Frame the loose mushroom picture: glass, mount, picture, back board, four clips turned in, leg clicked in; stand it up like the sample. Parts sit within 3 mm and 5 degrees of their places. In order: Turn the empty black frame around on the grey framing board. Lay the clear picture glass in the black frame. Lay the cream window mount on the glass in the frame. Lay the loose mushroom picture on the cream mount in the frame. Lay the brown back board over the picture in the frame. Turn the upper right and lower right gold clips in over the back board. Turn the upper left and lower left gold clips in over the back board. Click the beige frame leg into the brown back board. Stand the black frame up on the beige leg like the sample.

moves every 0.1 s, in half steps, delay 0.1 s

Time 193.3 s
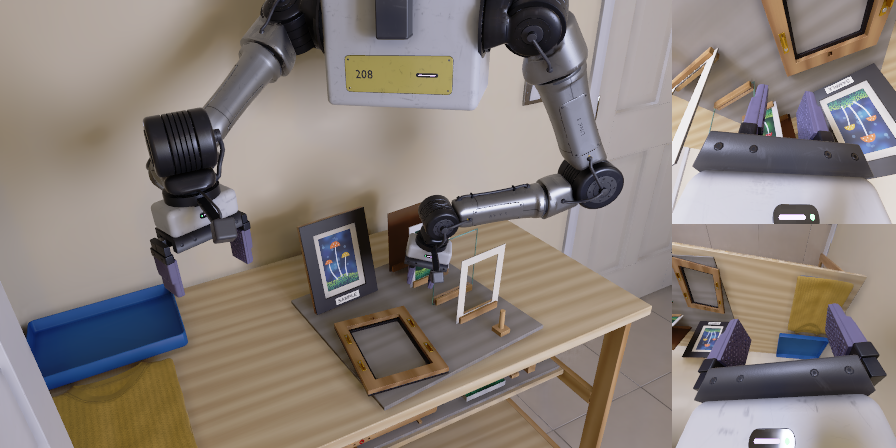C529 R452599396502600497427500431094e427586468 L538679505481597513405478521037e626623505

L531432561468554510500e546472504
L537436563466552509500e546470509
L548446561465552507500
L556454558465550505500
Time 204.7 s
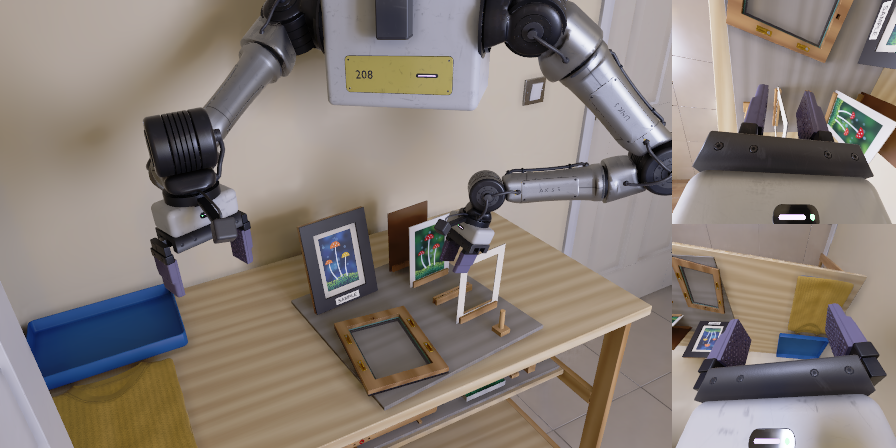C529 R452599396502600497427500431094e427586468 L556665496466594492455491589037e650607484

L560474558489494495500
L549484549491496496500
L534492532494496498500
L522498520496498498500
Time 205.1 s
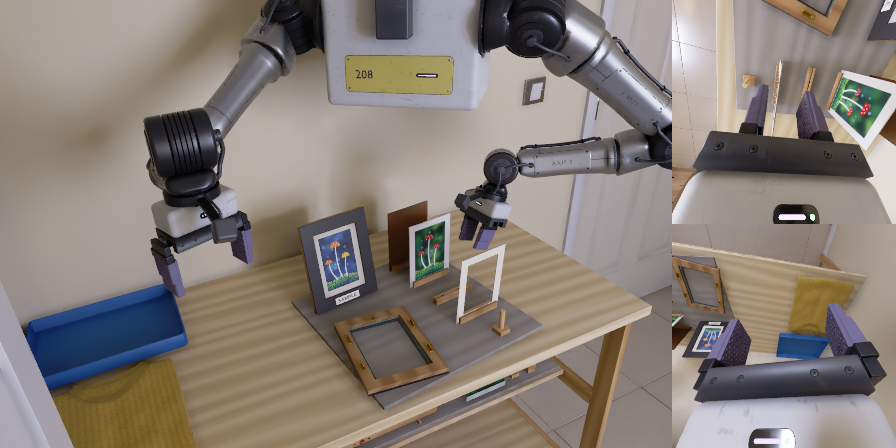C529 R453599396502600497427500431094e427586468 L569660507469594484451499587037e659597493

hold
hold
L500500500
hold
hold
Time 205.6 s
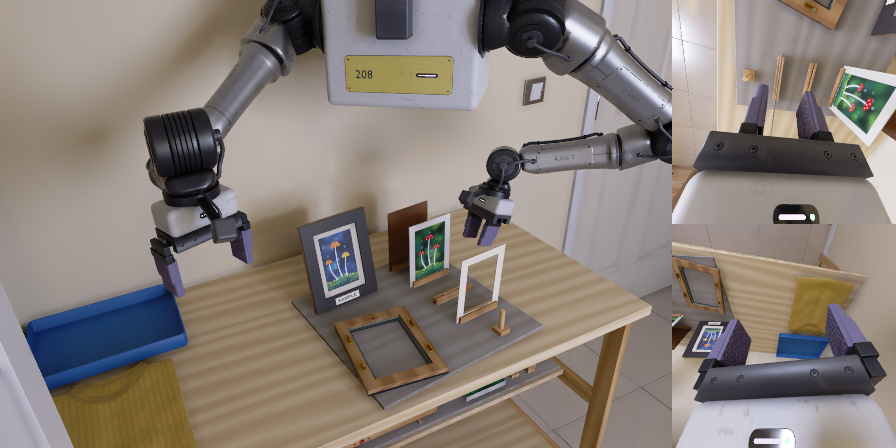C529 R452599396502600497427500431094e427586468 L571660509470594483450500587037e660595495

hold
L500522500500498500500
L498544499
L498552499
L498548499
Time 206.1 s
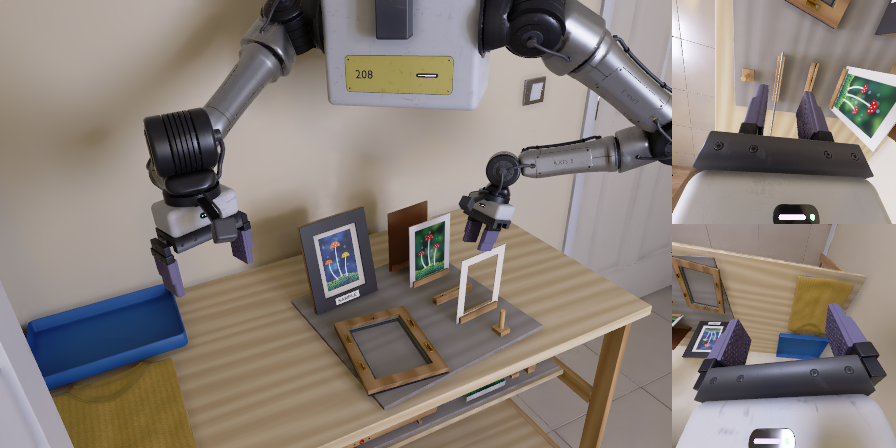C529 R453599396502600497427500431094e427586468 L571664509470594483450500586037e659597495

L500528500
hold
hold
L501500498500500500463
hold
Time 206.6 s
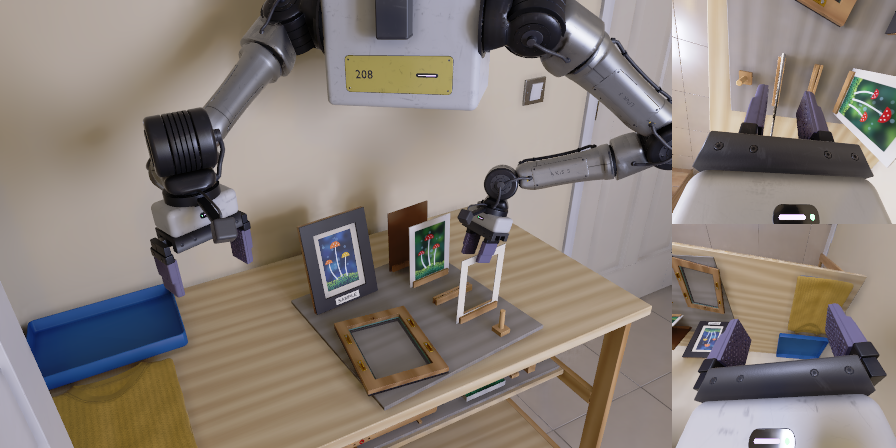C529 R452599396502600497427500431094e427586468 L570671509470594483449500586037e658598496

L500500500
hold
hold
hold
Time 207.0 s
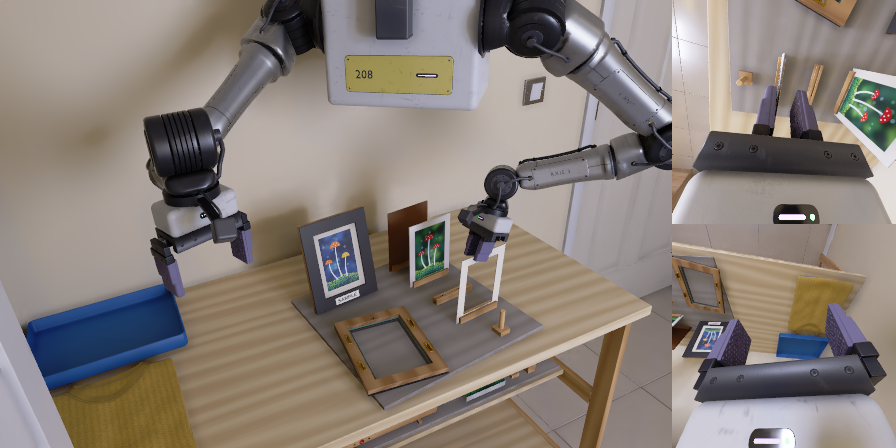C529 R452599396502600497427500431094e427586468 L570671509470594483449500586016e658598496

hold
hold
hold
hold
L500476500
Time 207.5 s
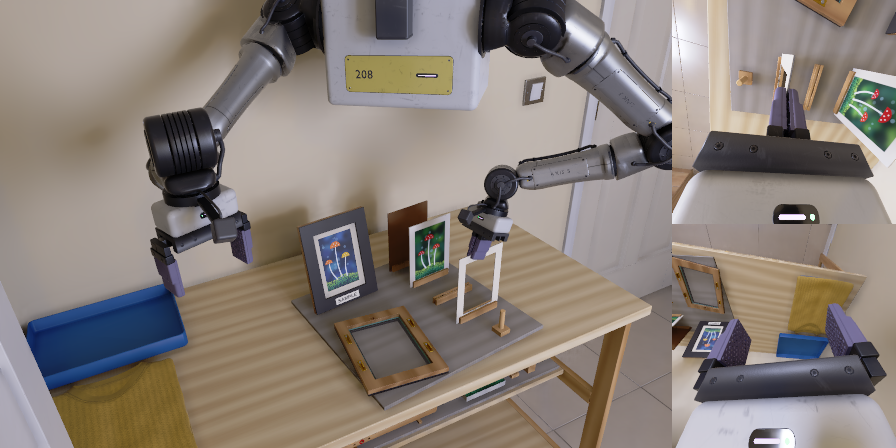C529 R452599396502600497427500431094e427586468 L570671509470594483449500586001e658598496

L497456501
L482460508e496506505
L460474513502498501500
L428482507507498505500
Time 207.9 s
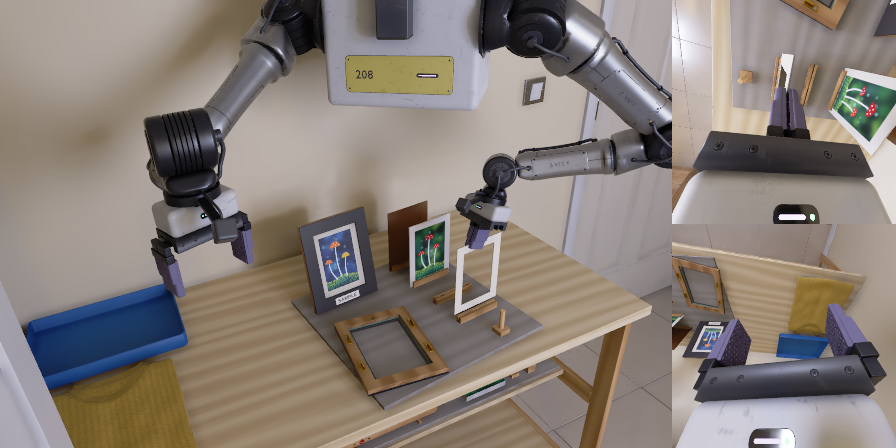C529 R453599396502600497427500431094e427586468 L568663510470594483449500586001e658598496

L408484498512496507500
L398488484515494511500
L399494473515494511500e427562489
L404498460515496511500
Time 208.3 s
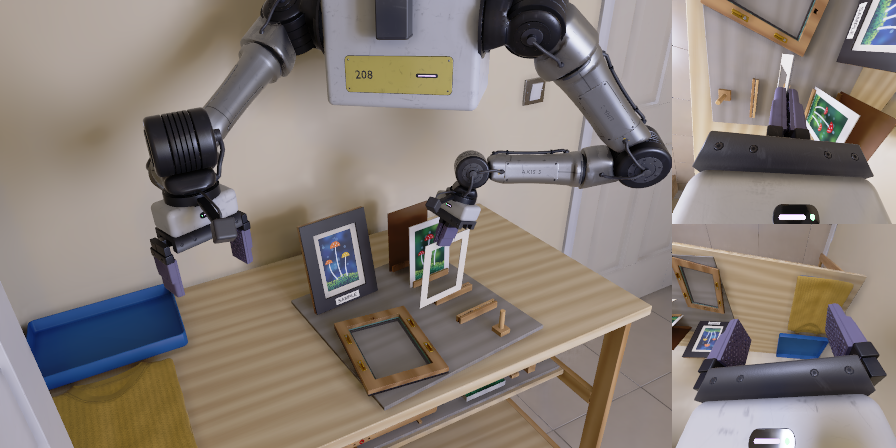C529 R452599396502600497427500431094e427586468 L548661509465593490447489584001e647610500

L408500451515496511500
L416504441516496509500
L425508436514496508500
L438508435511496509500
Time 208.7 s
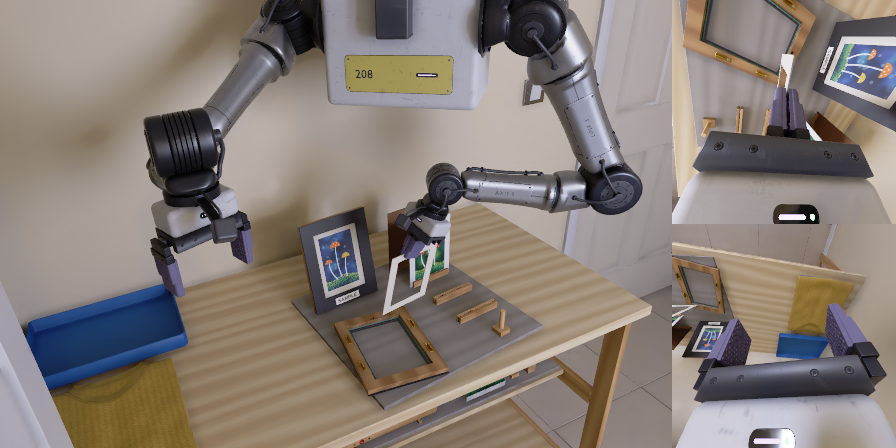C529 R452599396502600497427500431094e427586468 L529661497459591499445476580001e631621494

L452510443510496508500
L465512453508496506500
L475514461507498505500
L485512474
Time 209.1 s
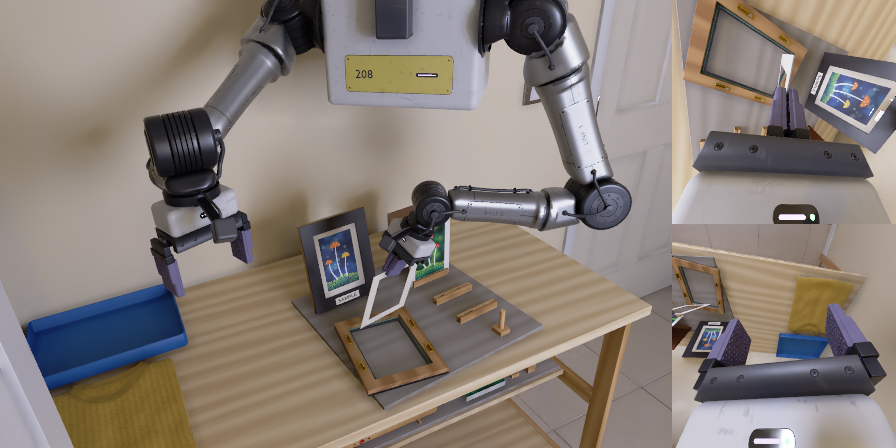C529 R452599396502600497427500431094e427586468 L519663486454589505445467577001e622625486

L494508484502500501500
L498504495502498501500
hold
hold
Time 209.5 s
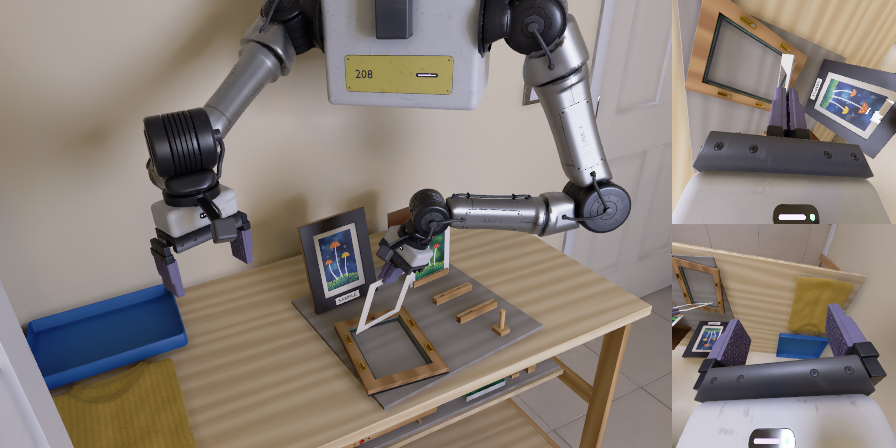C529 R452599396502600497427500431094e427586468 L517665483453588506444465576001e620625483

hold
L500510500
L500520500500502500500
L501524503
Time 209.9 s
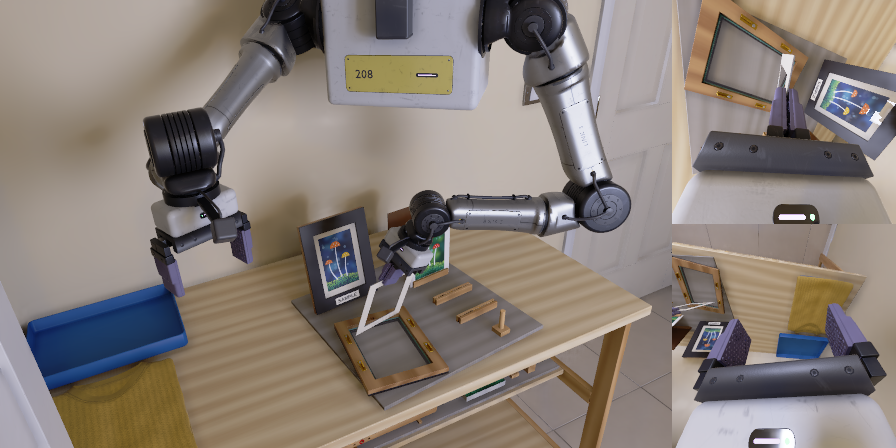C529 R452599396502600497427500431094e427586468 L517667483453588506445466576001e621625484

L499522502500502500500
L492514508500512500500
L484504513498522499500e481504468
L479500515500528500500e474506463
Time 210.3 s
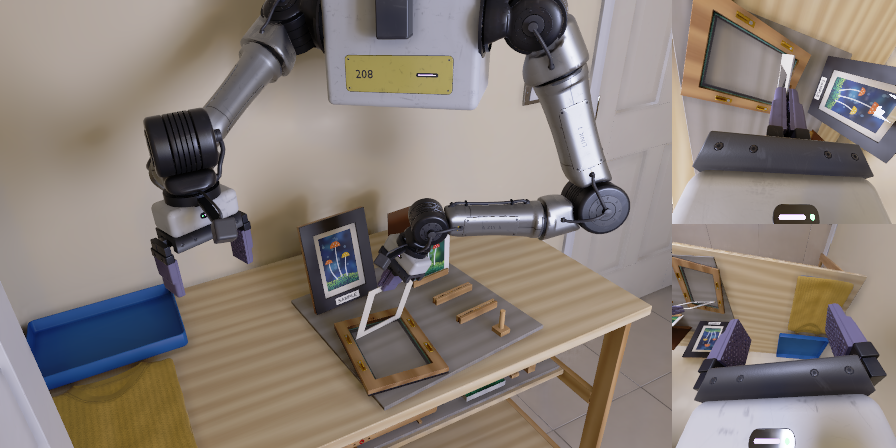C529 R453599396502600497427500431094e427586468 L516670484454588509450466579001e620626483

L479500513500528500500e475504468
L480500516500528500500
L481500514500526500500
L488502514500516500500
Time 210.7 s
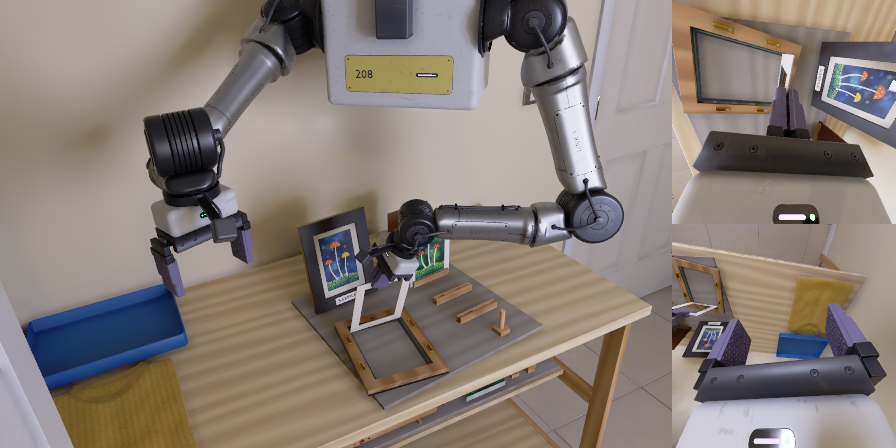C529 R452599396502600497427500431094e427585468 L512670487456588518467466588001e614627476

L493504512500506500527
L498504510
hold
hold
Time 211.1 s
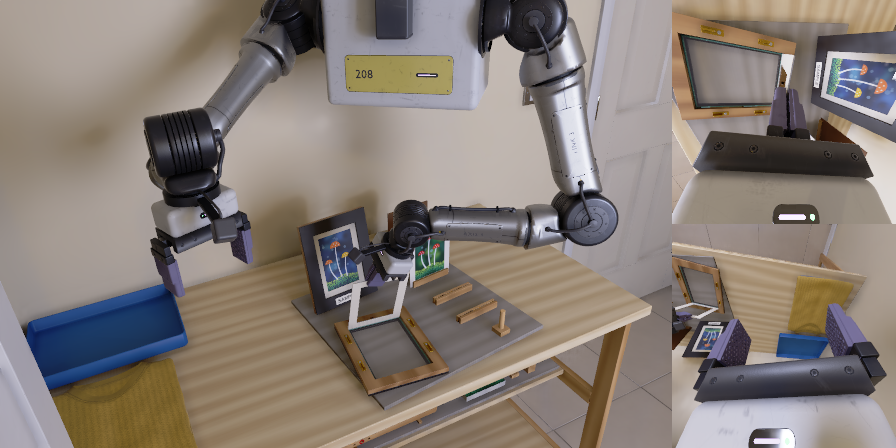C529 R452599396502600497427500431094e427586468 L510671490457588520472466590001e611627474

hold
hold
hold
hold
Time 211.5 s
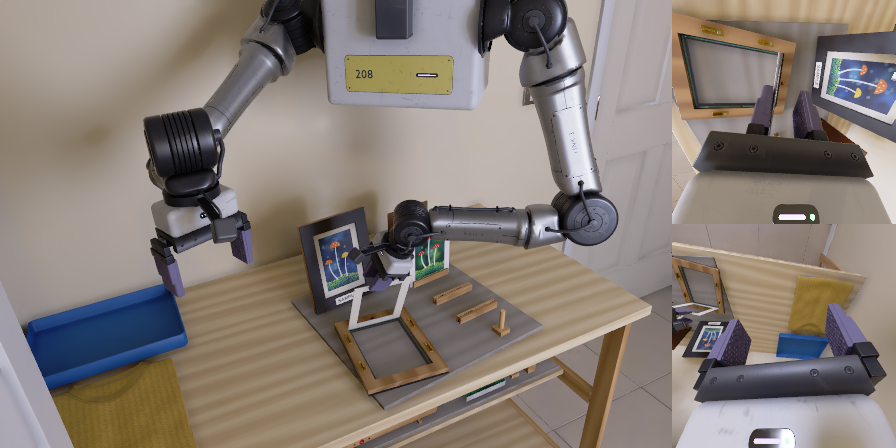C529 R452599396502600497427500431094e427586468 L510671490457588520472466590028e611627475

L502502496500500500517
L507516477
L513530458
L517538449
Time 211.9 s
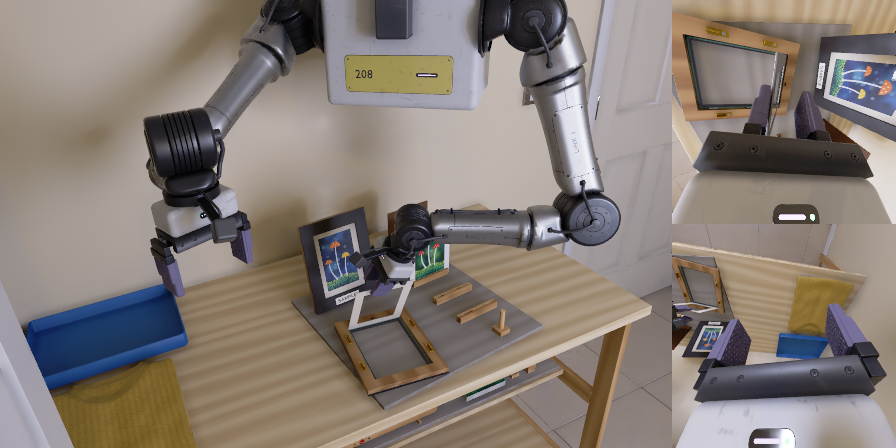C529 R452599396502600497427500431094e427586468 L511673486457588520472466590036e612627473

L516540450
L516544452
L515546454
L513550460
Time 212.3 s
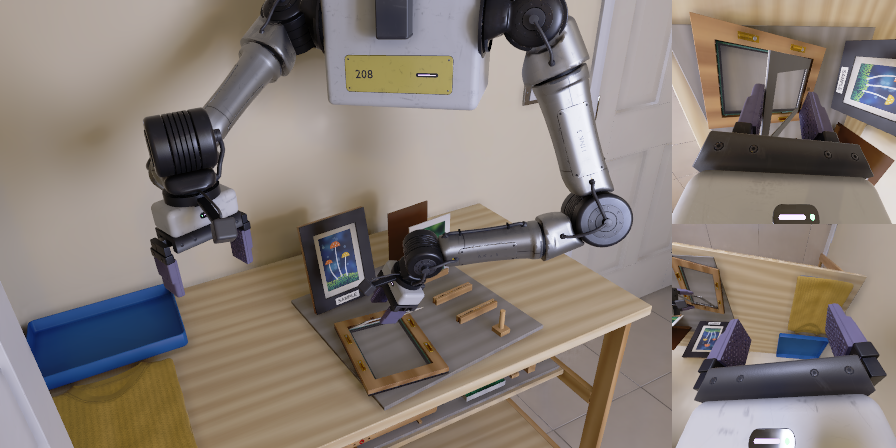C529 R453599396502600497427500431094e427586468 L515683476457588520472466590045e614625468

L512554466
L510554472
L508550475
L505544483
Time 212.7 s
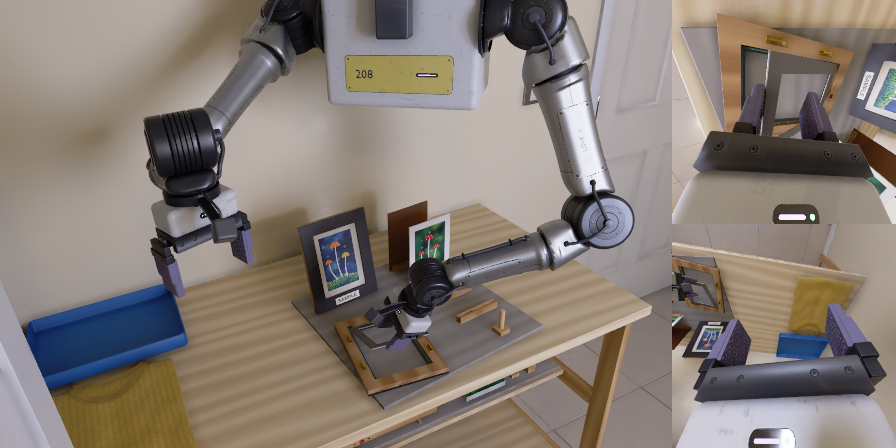C529 R453599396502600497427500431094e427586468 L517694468457588520472466590045e613624465

L505538489
L504536491
L504532491
L502520490
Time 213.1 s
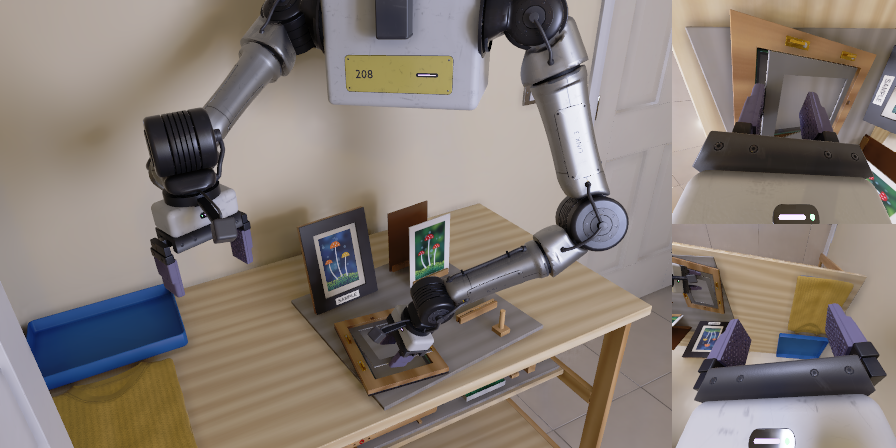C529 R452599396502600497427500431094e427586468 L518703466457588520472466590045e611625464

L502506490
L504500486
L505500487
hold
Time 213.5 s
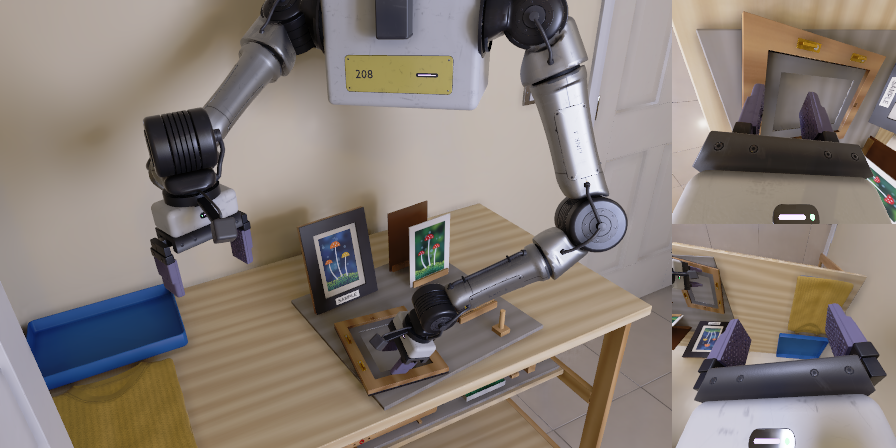C529 R452599396502600497427500431094e427586468 L519704463457588520472466590045e610625463

hold
hold
hold
L502478496500500500492
L503458497
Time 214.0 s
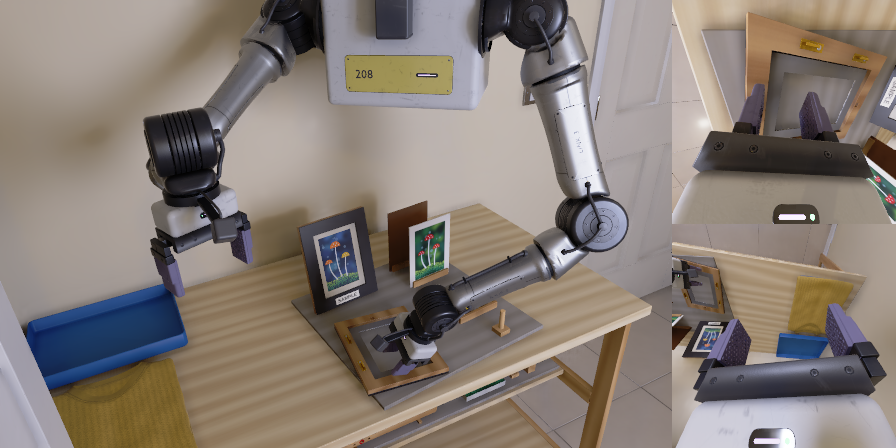C529 R452599396502600497427500431094e427586468 L519704463457588520472466590045e610624463

L509456510498498499500
L512462533496496498500
L519460564493496495500
L525454584492494494500
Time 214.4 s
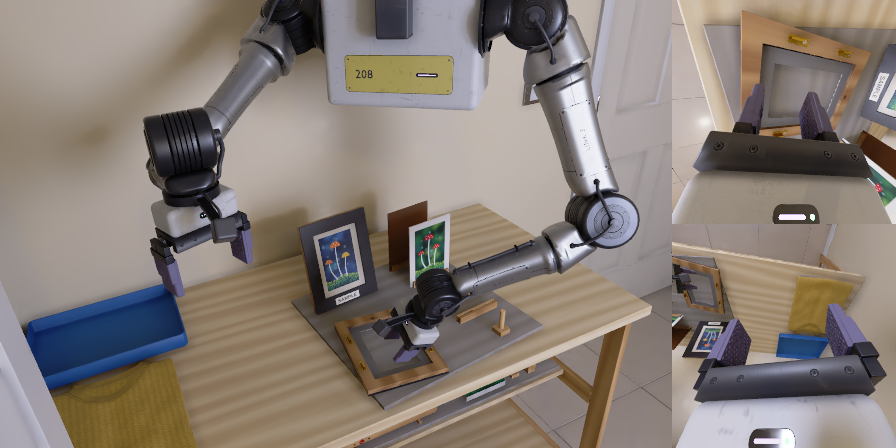C529 R452599396502600497427500431094e427586468 L520695466458589518470468590045e615623464

L530450595491494496500
L532452596489494495500
L530454595489494495500
L527456596491492496500e530494573
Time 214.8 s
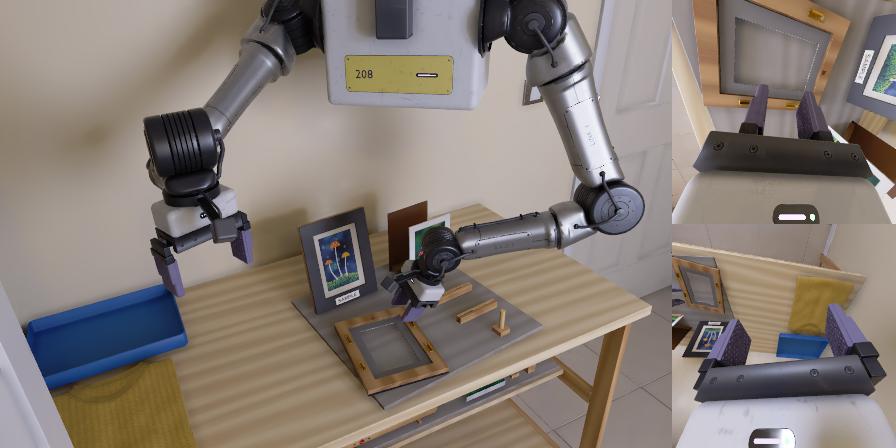C529 R453599396502600497427500431094e427586468 L527685485461591510465475591037e624623479

L530456595491492496500
L532456596489494495500
L531458597490494494500
L529460597492494494500
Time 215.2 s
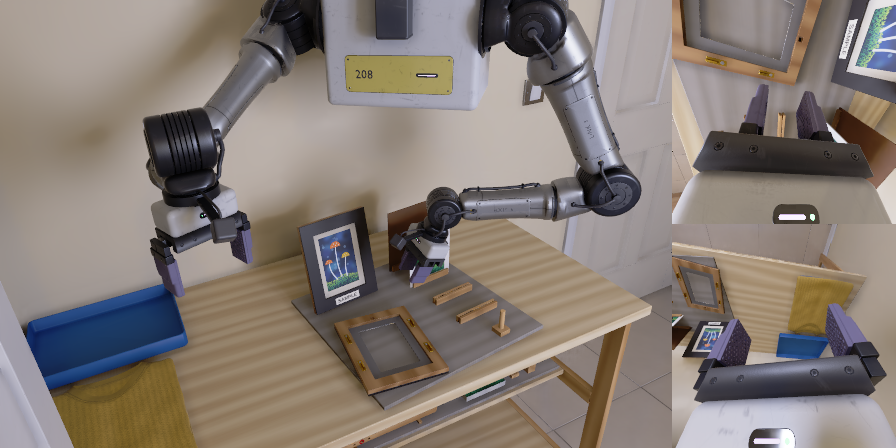C529 R452599396502600497427500431094e427586468 L534675505463593500460484590037e631621496

L529460597491494496500
L531460597489494495500e519470579
L533462598489494495500e517468574
L530464595491494496500e515464573
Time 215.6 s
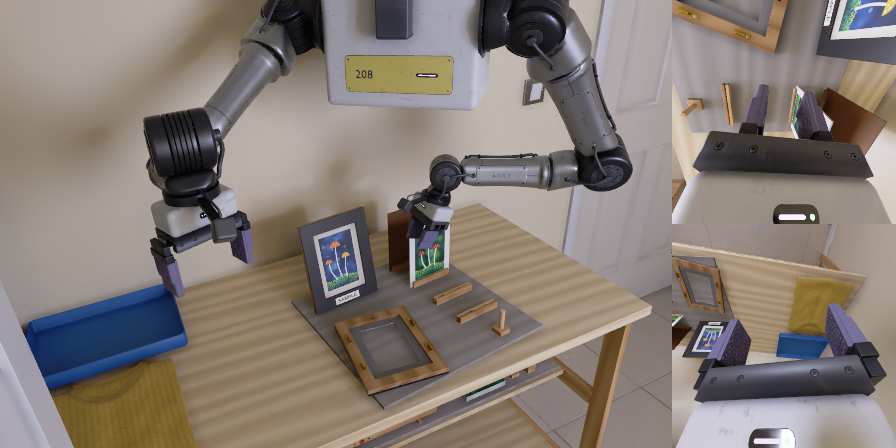C529 R453599396502600497427500431094e427586468 L540666527467594492455491589037e635615514

L527472585491494496500e511466563
L523480570493494497500
L515490547494496498500
L509496530
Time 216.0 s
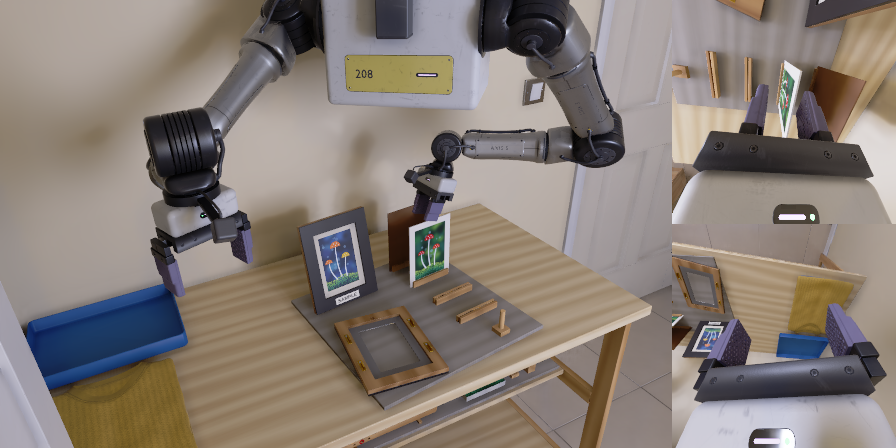C529 R452599396502600497427500431094e427585468 L546660545470594484451499587037e638608528

L504500512
L501500503
hold
hold
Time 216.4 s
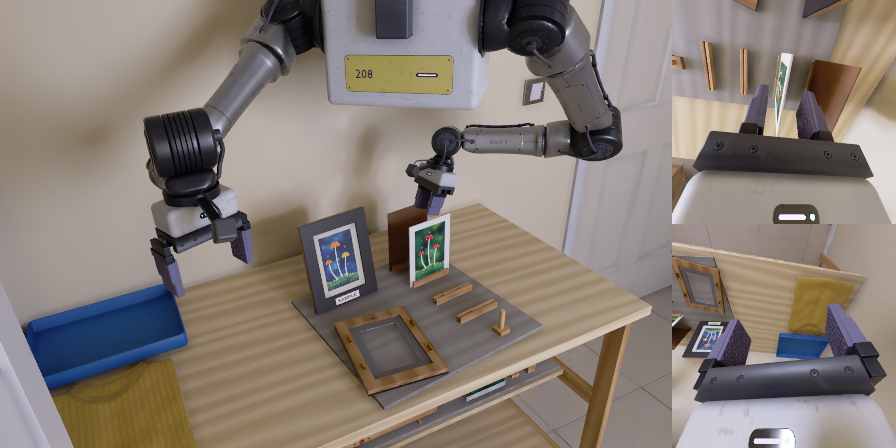C529 R452599396502600497427500431094e427585468 L548659549470594483450500587037e638607530

L500522500
L498544499
L498552499
L498548499499500502500
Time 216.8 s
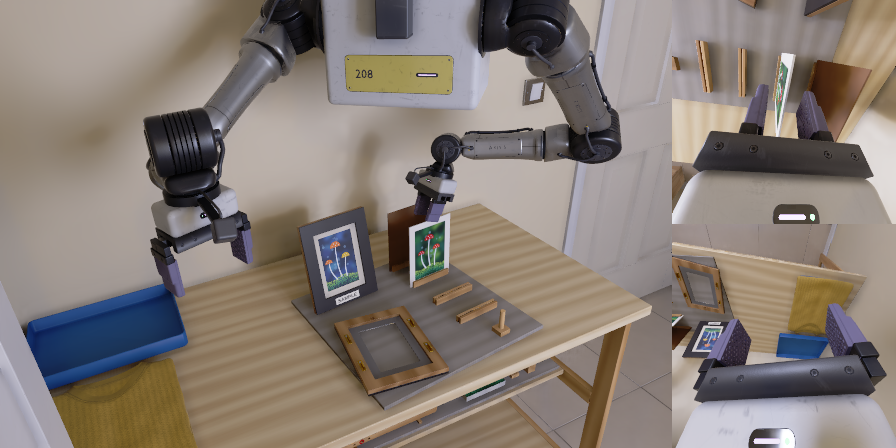C529 R452599396502600497427500431094e427586468 L547665549470594483450500587037e637608530

L500530500
hold
hold
L500500500500500500463
hold
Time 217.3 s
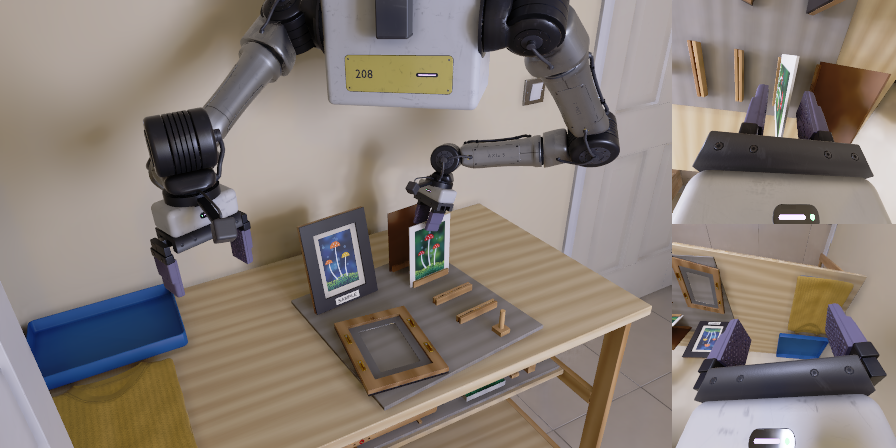C529 R452599396502600497427500431094e427585468 L547671549470594483450500587037e636609529

hold
hold
hold
hold
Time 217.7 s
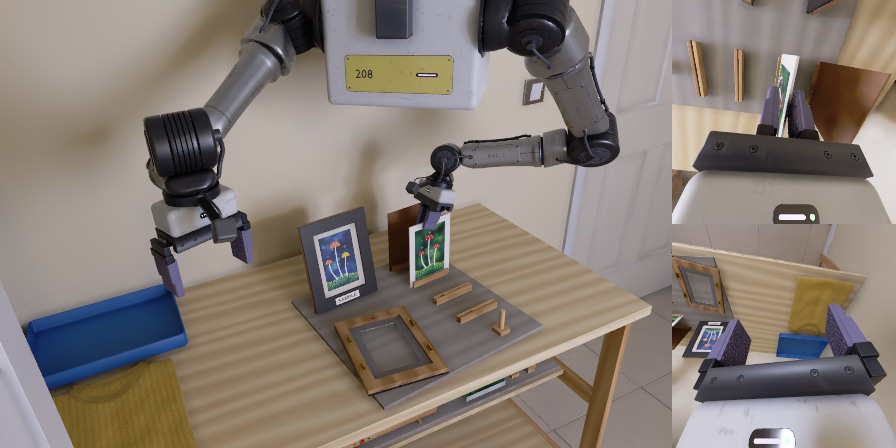C529 R452599396502600497427500431094e427585468 L547671549470594483450500587010e636609529

hold
hold
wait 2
L500476500
L498456499e507494505
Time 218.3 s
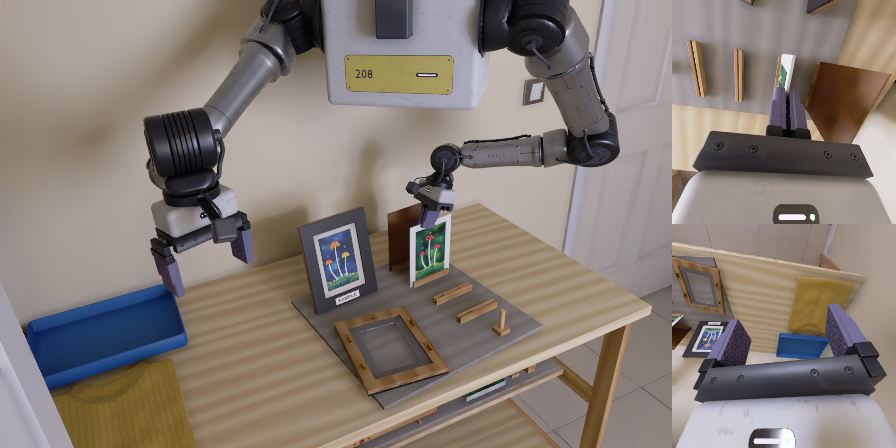C529 R452599396502600497427500431094e427585468 L547671549470594483450500587002e636609529

L483460493e493502506
L461474479502498501500e476514505
L440480457506498502500e464526498
L430484438508498506500e457536484
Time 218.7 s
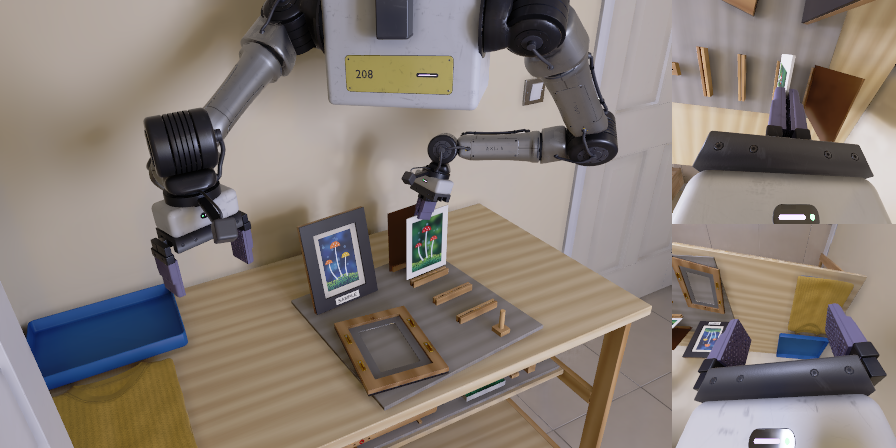C529 R453599396502600497427500431094e427586468 L543663547470594483450499586002e635610530

L429490421511496509500e459540470
L437494413513496510500e461538460
L447496409513496510500e466536451
L453496405511494509500e467534443
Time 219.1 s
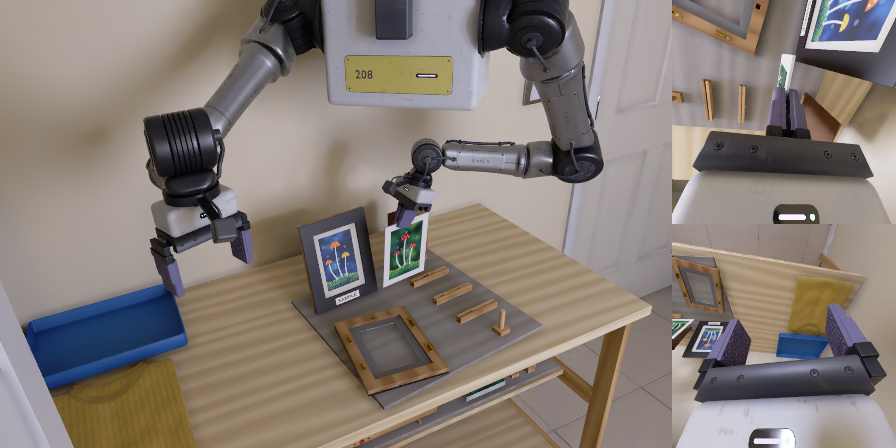C529 R452599396502600497427500431094e427586468 L529661531465593490448490585002e626618524

L460500403512496507500
L466502399512496507500
L475506399511496509500
L484508402511496509500
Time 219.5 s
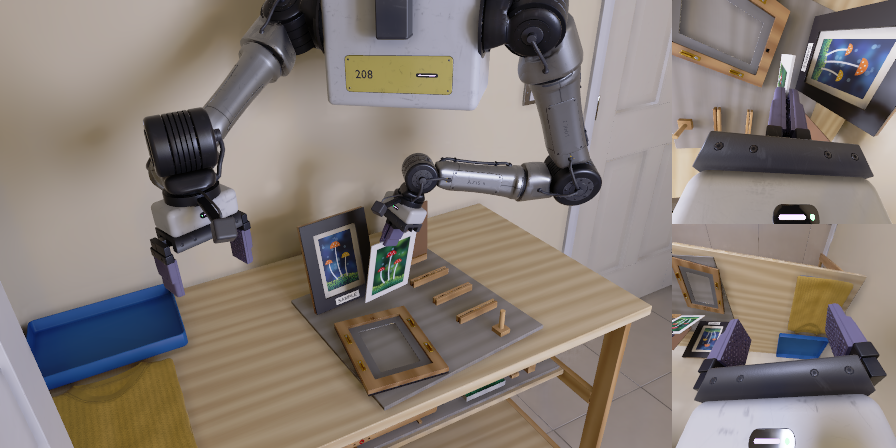C529 R452599396502600497427500431094e427586468 L519660510460592498446478581002e620625511

L491510412510496506500
L496510422508496506500
L499512439507498505500
L504514454506498502500
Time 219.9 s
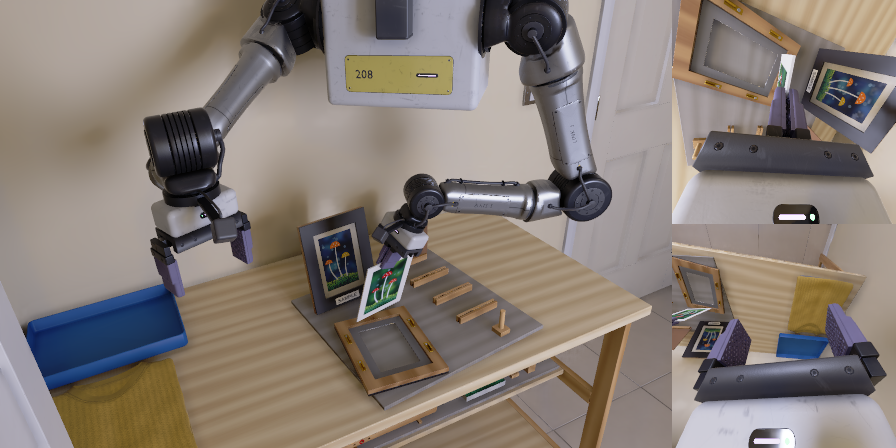C529 R452599396502600497427500431094e427586468 L517662491455589504445469578002e619627498

L503510471
L501506483502500501500
L501504492
hold
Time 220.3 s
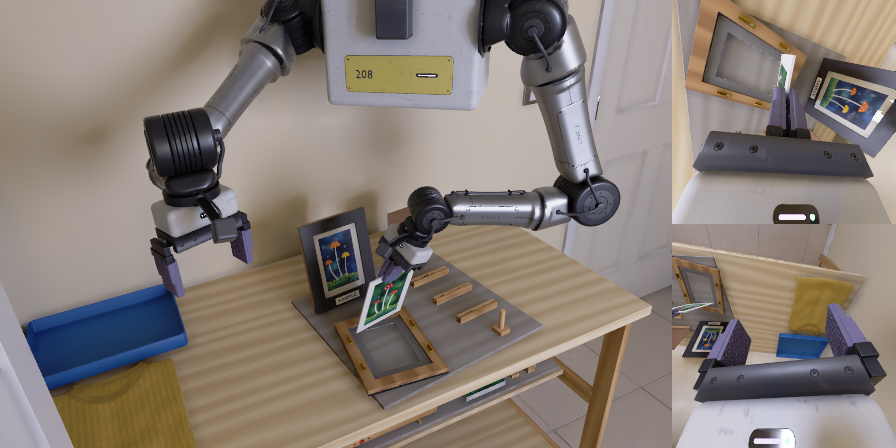C529 R452599396502600497427500431094e427586468 L517665483454588506445466576002e620626492

hold
hold
hold
L500510500
L500520500
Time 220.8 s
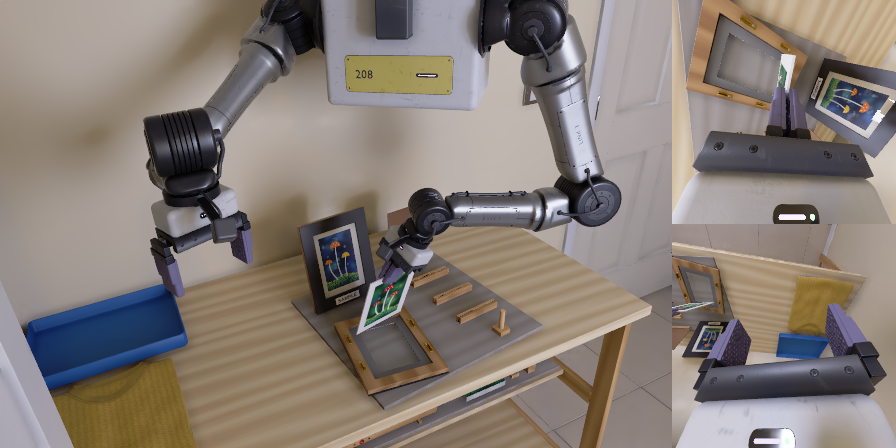C529 R452599396502600497427500431094e427586468 L517665483453588506445466576002e620626492

L499524502501498503500
L498522504501500503500
L492514508500512500500
L483504510500522500500
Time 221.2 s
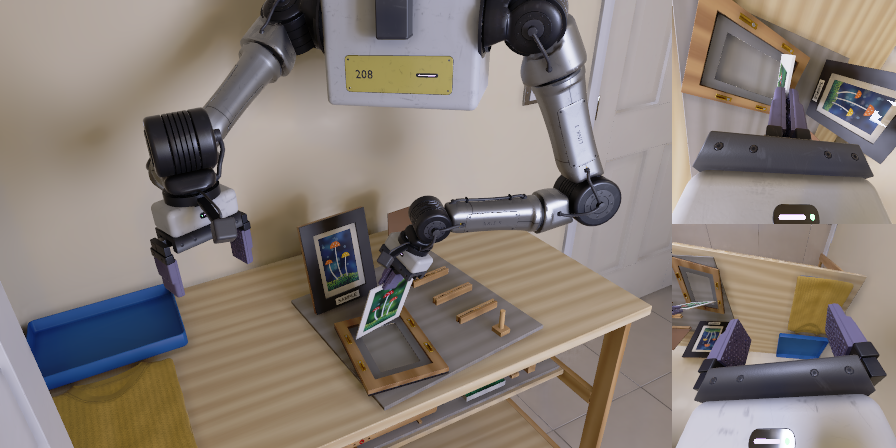C529 R453599396502600497427500431094e427586468 L517669483452588506445465576002e620626492

L478498512500526500500
L479500515500528500500
L481500514500528500500
L481498514500526500500e476504464
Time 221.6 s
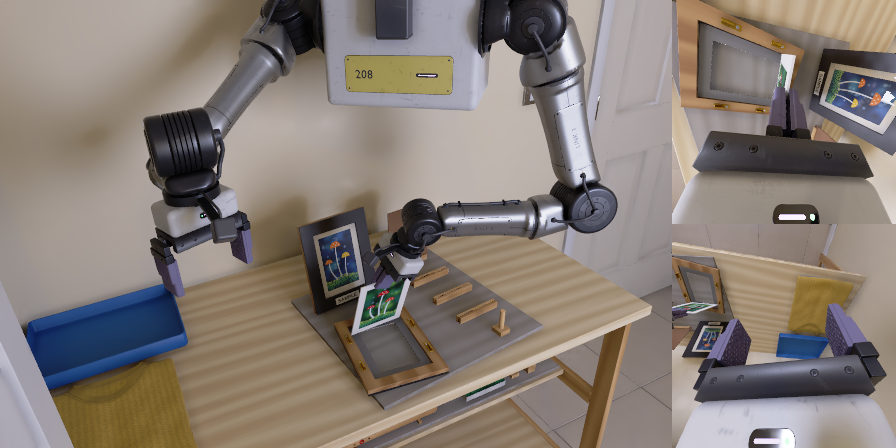C529 R452599396502600497427500431094e427586468 L513670486455588514460465585002e616628487

L488500514500516500500
L493504512500506500526
L498502510
hold
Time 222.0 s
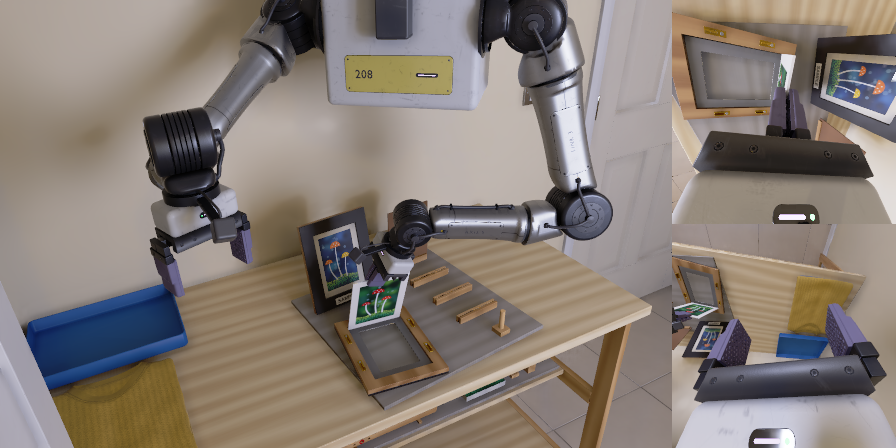C529 R452599396502600497427500431094e427586468 L510670489457588520471466589002e612628482

hold
hold
hold
hold
